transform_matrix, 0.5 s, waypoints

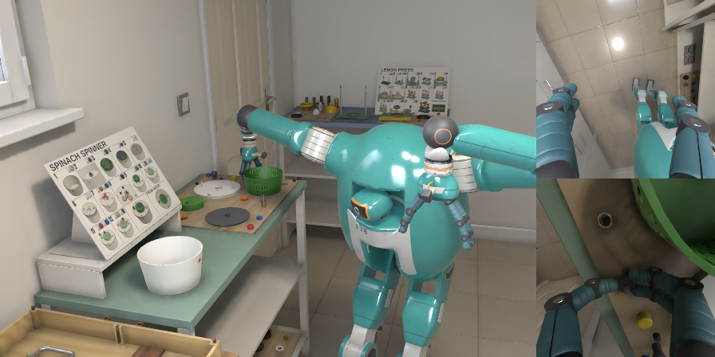R -199 -735 13, -2 0 -100, 100 7 -2, 13, tips 0 -17 129, 12 12 131, -12 15 131. L 390 260 234, 0 0 -100, 0 -100 0, 126, tips 0 75 145, 12 -74 147, -12 -74 147. Base. Camera 1492 643 775, -75 -57 -33, -59 80 -5
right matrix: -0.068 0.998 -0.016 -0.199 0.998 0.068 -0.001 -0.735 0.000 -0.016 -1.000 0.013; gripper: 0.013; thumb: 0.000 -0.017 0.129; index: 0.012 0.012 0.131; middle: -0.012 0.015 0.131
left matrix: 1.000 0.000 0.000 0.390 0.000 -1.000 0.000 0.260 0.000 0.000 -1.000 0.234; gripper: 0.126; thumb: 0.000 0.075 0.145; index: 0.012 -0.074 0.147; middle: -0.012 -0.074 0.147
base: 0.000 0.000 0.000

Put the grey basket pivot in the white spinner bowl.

right matrix: -0.236 0.972 -0.010 -0.024 0.972 0.236 -0.012 -0.742 -0.009 -0.013 -1.000 0.081; gripper: 0.000; thumb: 0.000 -0.012 0.127; index: 0.012 0.008 0.129; middle: -0.012 0.008 0.127
left matrix: 1.000 0.001 0.000 0.390 0.001 -1.000 0.000 0.260 0.000 0.000 -1.000 0.234
